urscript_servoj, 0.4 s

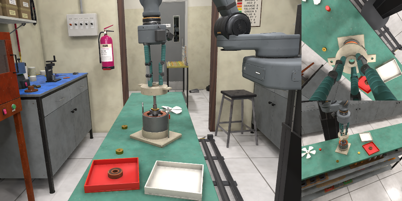R joints 27 -43 18 119 -14 51 -86, 495 7 1082, -1 -1 -100, -100 2 1, 34. Torso joints 885. Base. Camera 458 898 1232, 6 -97 -24, -100 -5 -3
servoj([0.4795, -0.7474, 0.3193, 2.0734, -0.2381, 0.8818, -1.5059])
rq_move(187)
set_torso([0.885])
set_base([0.000, 0.000, 0.0000])

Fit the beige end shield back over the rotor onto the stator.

servoj([0.4943, -0.7629, 0.3994, 2.1210, -0.1944, 0.7311, -1.4978])
rq_move(203)
set_base([0.000, 0.000, 0.0001])
